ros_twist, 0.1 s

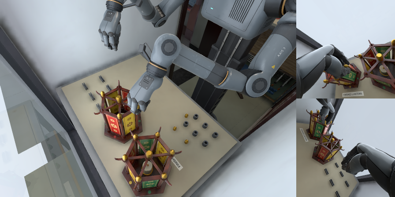R 575 -199 337, 0 0 -100, 87 50 0, 0, tips 17 41 123, 24 53 125, 6 50 124, -13 41 61. L 650 89 287, 4 2 -100, -96 -28 -5, 7, tips 17 -34 123, 25 -58 124, 6 -57 125, -13 -42 57. Base. Camera 827 353 748, -39 -47 -79, -80 60 4

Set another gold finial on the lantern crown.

right_twist: {linear: {x: 0.000, y: 0.000, z: 0.000}, angular: {x: 0.00, y: 0.00, z: 0.00}}
right_gripper: {position: 0.000}
right_thumb: {thumb_x: 0.000, thumb_y: 0.000, thumb_z: 0.000}
right_index: {index_x: 0.000, index_y: 0.000, index_z: 0.000}
right_middle: {middle_x: 0.000, middle_y: 0.000, middle_z: 0.000}
right_ring: {ring_x: 0.000, ring_y: 0.000, ring_z: 0.000}
left_twist: {linear: {x: 0.154, y: -0.174, z: 0.003}, angular: {x: 0.03, y: -0.02, z: -0.42}}
left_gripper: {position: 0.000}
left_thumb: {thumb_x: 0.000, thumb_y: 0.000, thumb_z: 0.000}
left_index: {index_x: 0.000, index_y: 0.000, index_z: 0.000}
left_middle: {middle_x: 0.000, middle_y: 0.000, middle_z: 0.000}
left_ring: {ring_x: 0.000, ring_y: 0.000, ring_z: 0.000}
cmd_vel: {linear: {x: 0.000, y: 0.000}, angular: {z: 0.00}}
